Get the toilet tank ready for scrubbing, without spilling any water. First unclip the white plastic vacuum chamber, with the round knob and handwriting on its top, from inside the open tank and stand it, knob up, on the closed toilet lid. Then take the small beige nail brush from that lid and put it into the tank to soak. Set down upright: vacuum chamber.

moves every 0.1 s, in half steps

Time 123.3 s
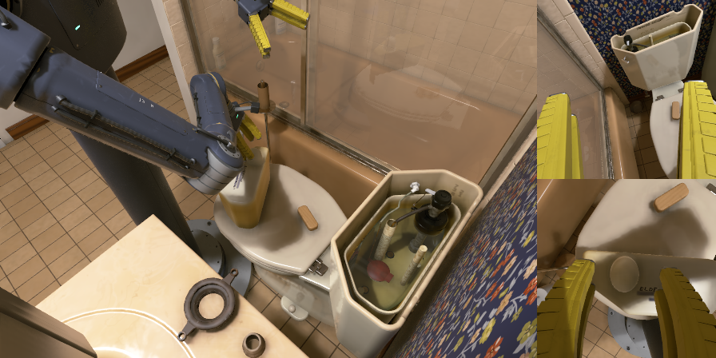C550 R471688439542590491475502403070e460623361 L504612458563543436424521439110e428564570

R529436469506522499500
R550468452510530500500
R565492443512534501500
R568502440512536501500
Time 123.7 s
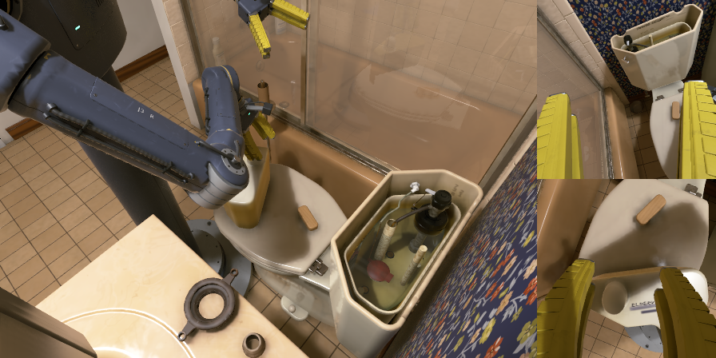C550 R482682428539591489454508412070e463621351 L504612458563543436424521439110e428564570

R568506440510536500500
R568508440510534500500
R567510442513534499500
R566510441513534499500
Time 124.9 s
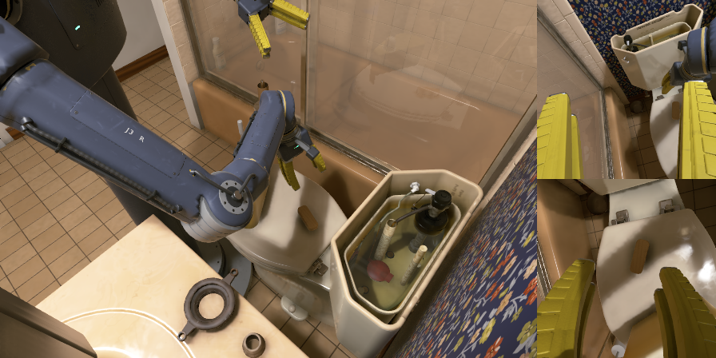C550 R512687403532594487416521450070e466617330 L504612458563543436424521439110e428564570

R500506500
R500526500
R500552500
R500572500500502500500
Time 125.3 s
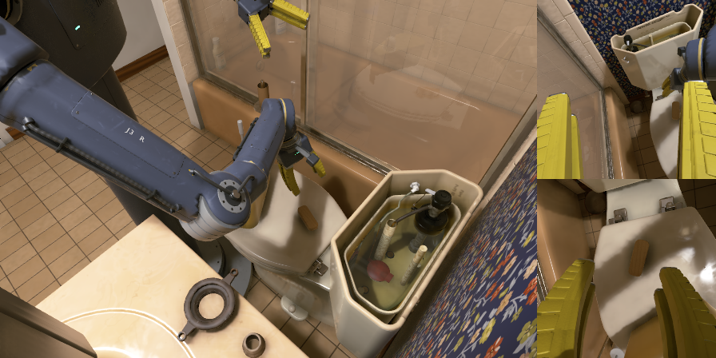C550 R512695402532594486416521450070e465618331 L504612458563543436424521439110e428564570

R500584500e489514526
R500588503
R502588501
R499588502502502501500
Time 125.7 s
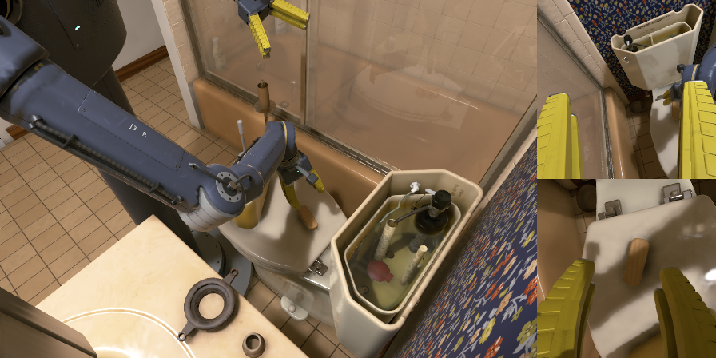C550 R513712403531594486416520450070e462622339 L504612458563543436424521439110e428564570

R500584500
R500568500
R499550502501500498500
R500526500
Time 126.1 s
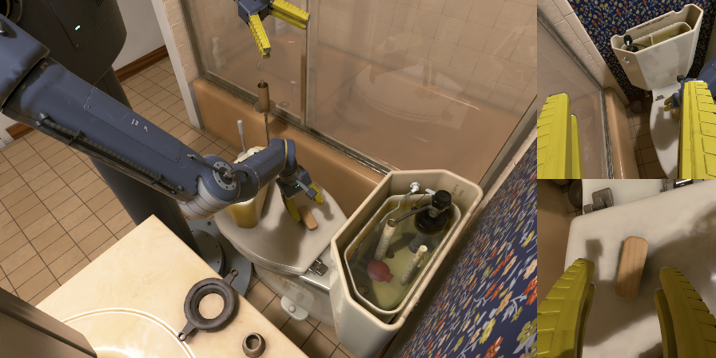C550 R512727403531594486415520452070e459625348 L504612458563543436424521439110e428564570

hold
hold
hold
R502516501
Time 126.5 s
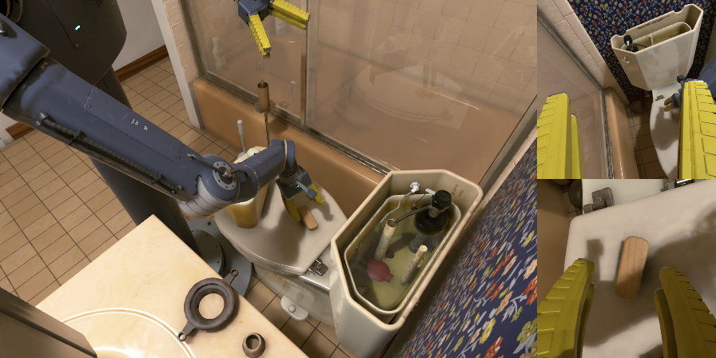C550 R513728403531594486415521452070e458625348 L504612458563543436424521439110e428564570

R502532501500498500500
R503542500
R504544501500498500460
R503538500500500500460
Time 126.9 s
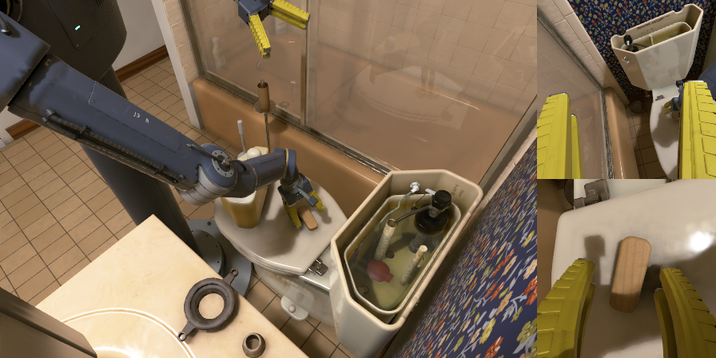C550 R513738403531594486415520451070e457626356 L504612458563543436424521439110e428564570

R503526500501500498460
R504514498
hold
R499500502500500500460
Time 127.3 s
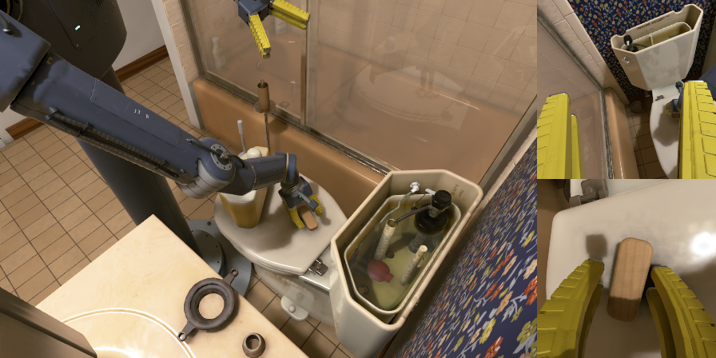C550 R514740402531594487416521451046e455626361 L504612458563543436424521439110e428564570

R500500500499500502460
R500500500500500500461
hold
hold
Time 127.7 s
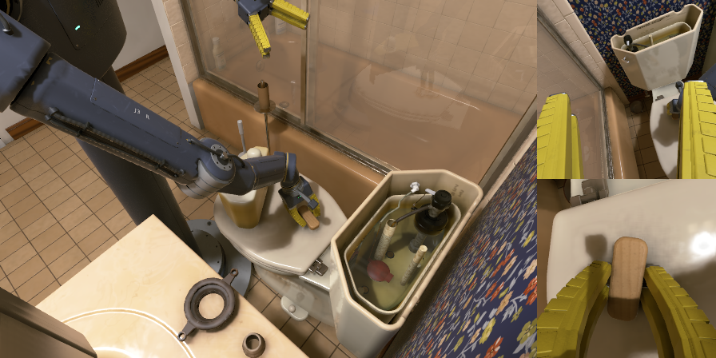C550 R514740403531594486416521451034e456626361 L504612458563543436424521439110e428564570

hold
R497476500499500502500
R496446499499498502500e521492439
R500420497499496502500
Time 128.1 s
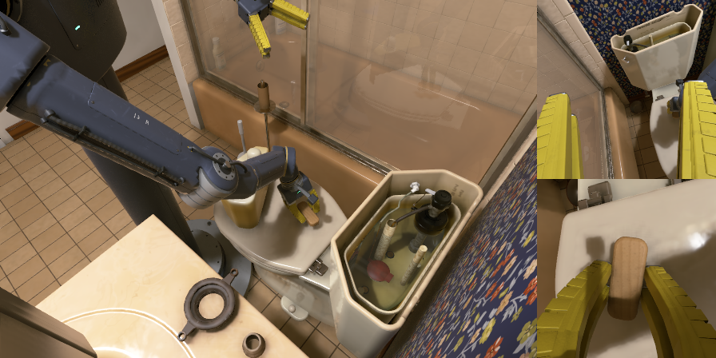C550 R513732402531594486416520450034e457626354 L504612458563543436424521439110e428564570

R500402493498496503500
R506392487496496502500
R512394479495494504500
R518396471495494504500e535464439
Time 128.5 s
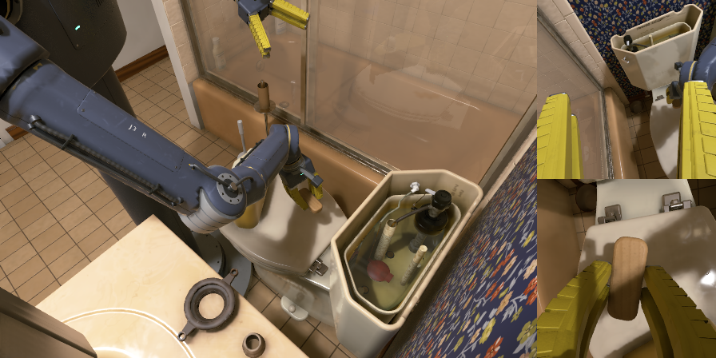C550 R515709399530594485418518446034e463621337 L504612458563543436424521439110e428564570

R521398466495494504500
R526400460494492505500
R528402456494492505500
R531404456494492505500
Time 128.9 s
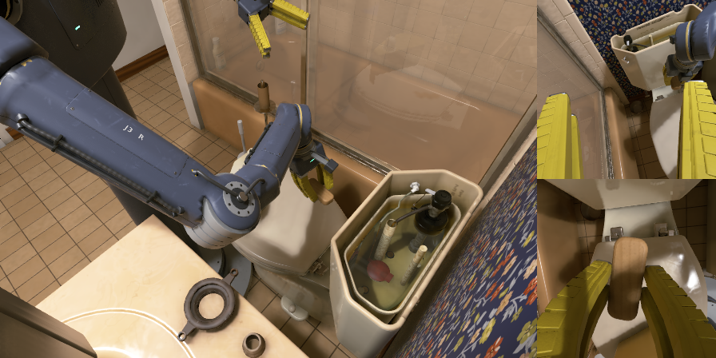C550 R520688390528594484421514441034e470612324 L504612458563543436424521439110e428564570

R529404455492492504500
R530404453493494503500
R533408450495494504500
R538416441494492505500
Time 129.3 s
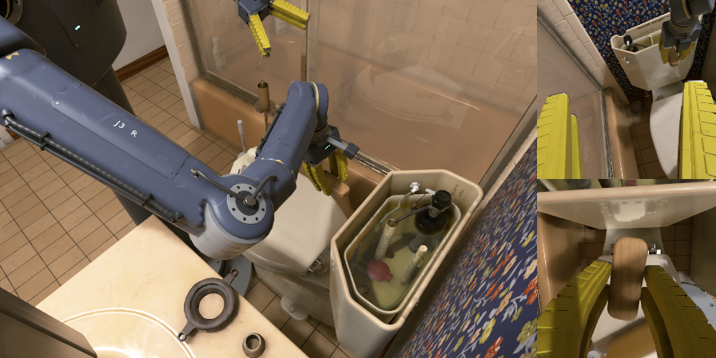C550 R527667380527594481424509436034e476601314 L504612458563543436424521439110e428564570

R544426433494492505500
R548440424495492504500
R551456416493492503500
R555474411493492503500
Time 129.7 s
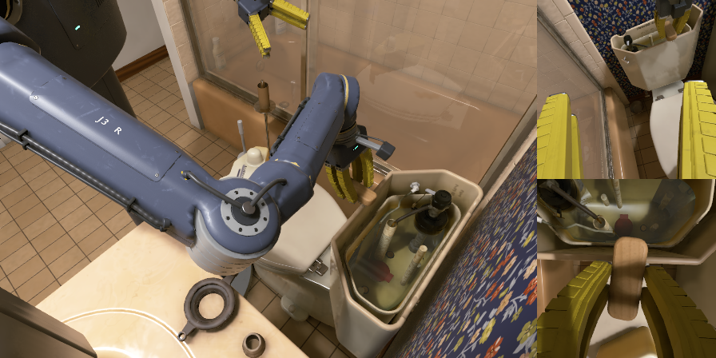C550 R538656363526594479428504431034e479590303 L504612458563543436424521439110e428564570

R556490410495494504500
R557504408496494502500
R554520413497494500500
R543550428497496500500
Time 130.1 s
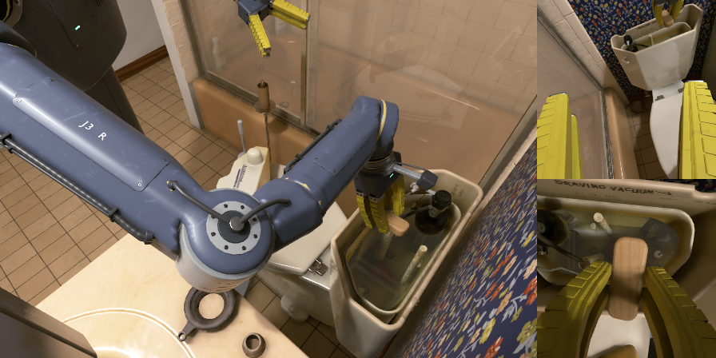C550 R550658343524594477431500428033e477587296 L504612458563543436424521439110e428564570

R535576446497496500500
R522594469
R511600488
R505592496
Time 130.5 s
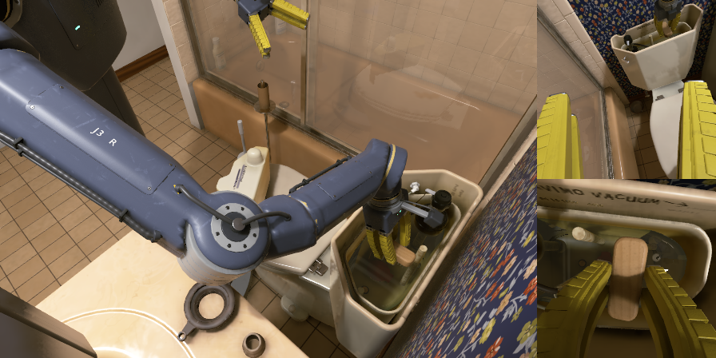C550 R554679337523594477432499427033e475594301 L504612458563543436424521439110e428564570

R503578500
R503570500
R502568501
R502558501
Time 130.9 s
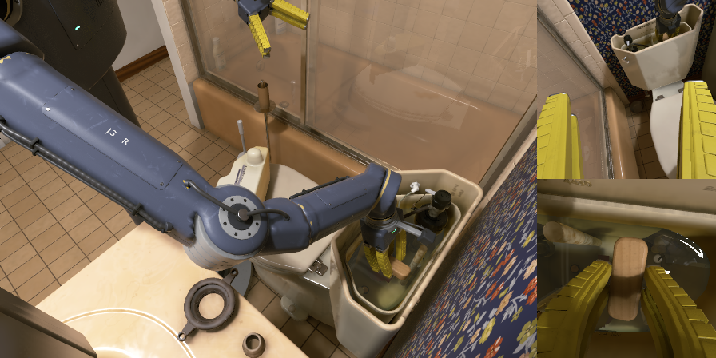C550 R555694336524594477432499427033e474601309 L504612458563543436424521439110e428564570

R500548500
R499526502
R499508502
hold
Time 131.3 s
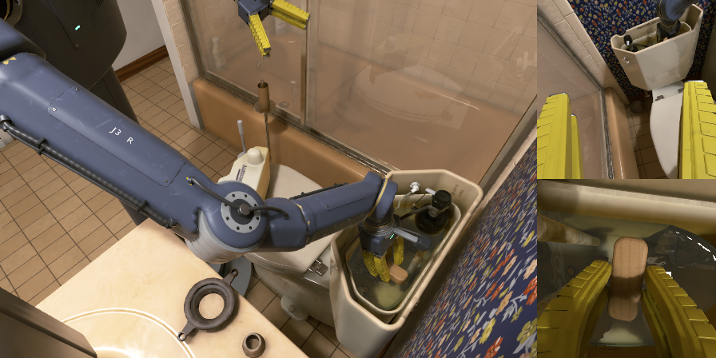C550 R556698336524594477432499427034e474603313 L504612458563543436424521439110e428564570

hold
hold
R500502500500500500527
hold
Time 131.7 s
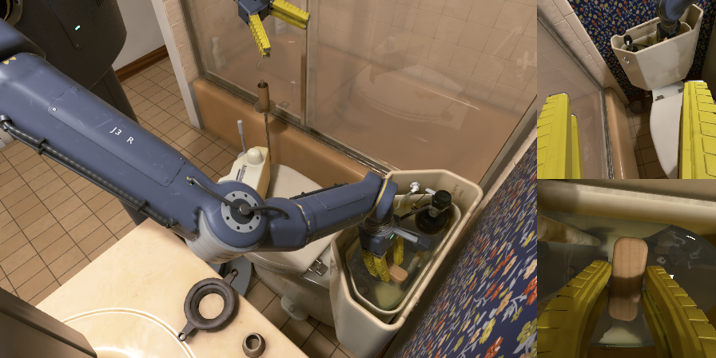C550 R556699336524594477432499427035e474603313 L504612458563543436424521439110e428564570

hold
hold
hold
hold
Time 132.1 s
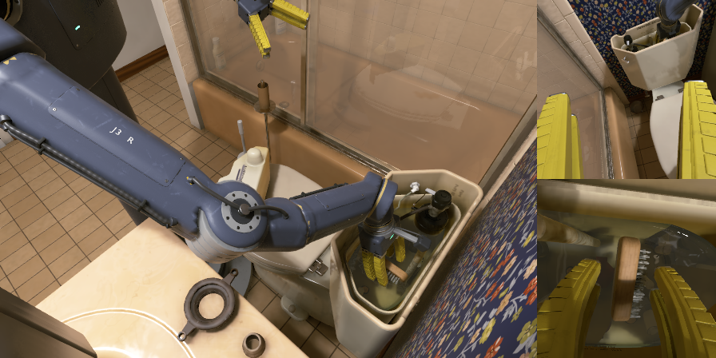C550 R556699336524594477432499427059e474603313 L504612458563543436424521439110e428564570

R499494502
R499472502
R496446502
R496420502e504466452
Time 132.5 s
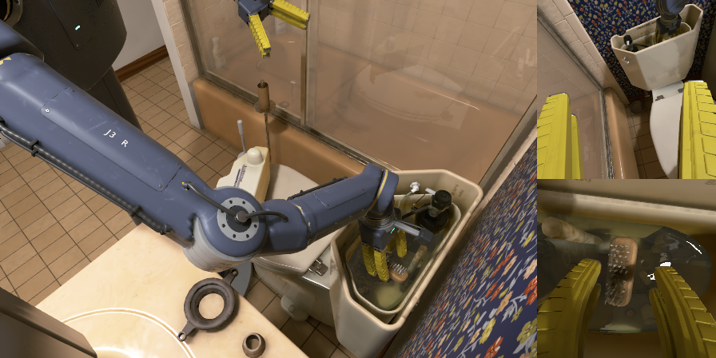C550 R555690337525594477432500426059e474601309 L504612458563543436424521439110e428564570

R495404507e507456449
R493396507
R488396511500500500540
R482398519497500498540
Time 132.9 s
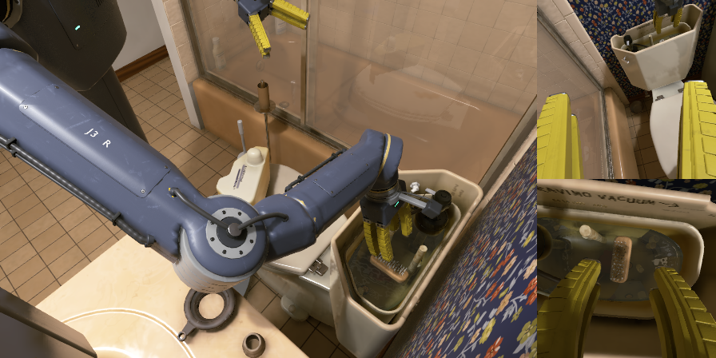C550 R553668339526594477432500426059e475592298 L504612458563543436424521439110e428564570

R474402526495502497540
R467408533492500494540
R462416534490500493540
R468432531493500493540
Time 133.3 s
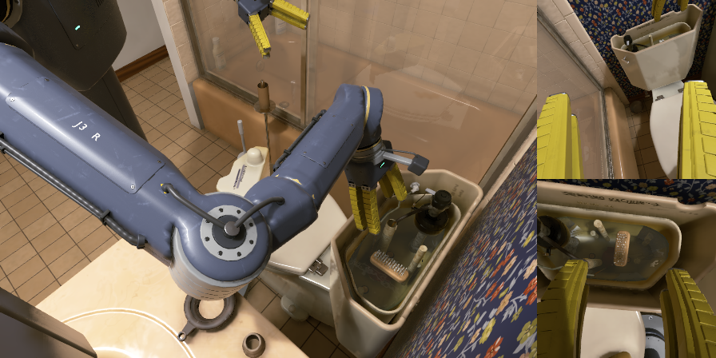C550 R545648346532590472432500426089e476585293 L504612458563543436424521439110e428564570

R477452523493500495500
R488476511
R497492505
R499500502500502500500
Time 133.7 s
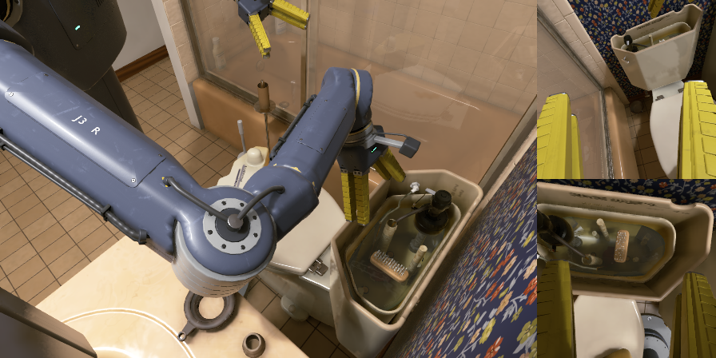C550 R543643348533589469432500426110e478582293 L504612458563543436424521439110e428564570

hold
hold
hold
hold
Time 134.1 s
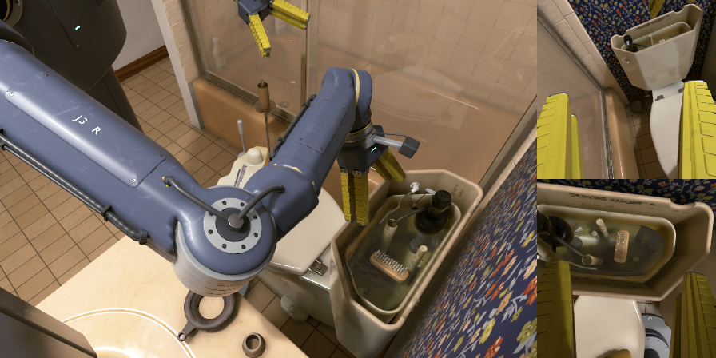C550 R543644348533589469432500427110e478582293 L504612458563543436424521439110e428564570

hold
hold
hold
hold
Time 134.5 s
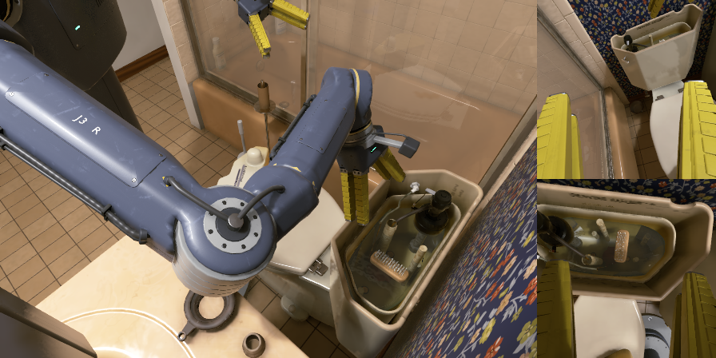C550 R543644348533589469432500427110e478582293 L504612458563543436424521439110e428564570

hold
hold
hold
hold
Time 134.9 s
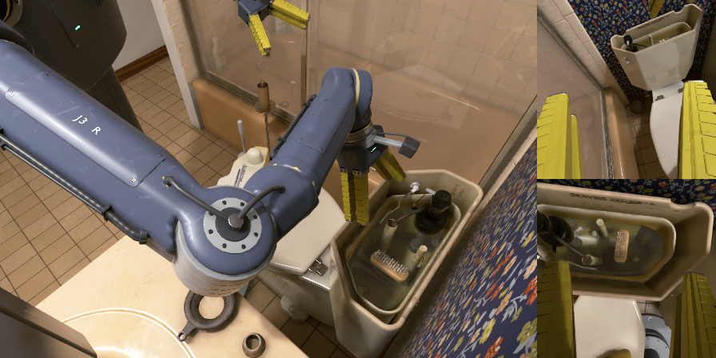C550 R543644348533589469432500427110e478582293 L504612458563543436424521439110e428564570

hold
hold
hold
hold
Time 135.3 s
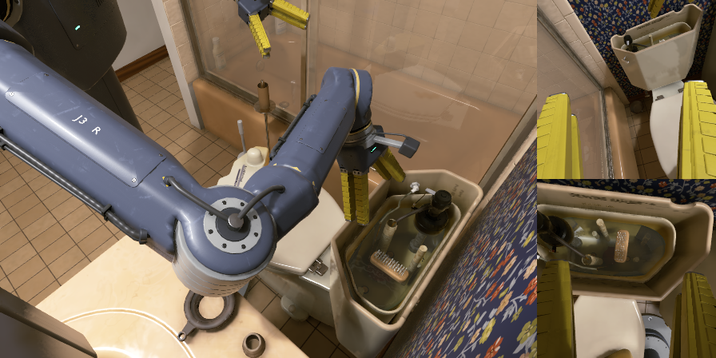C550 R543644348533589469432500427110e478582293 L504612458563543436424521439110e428564570

done
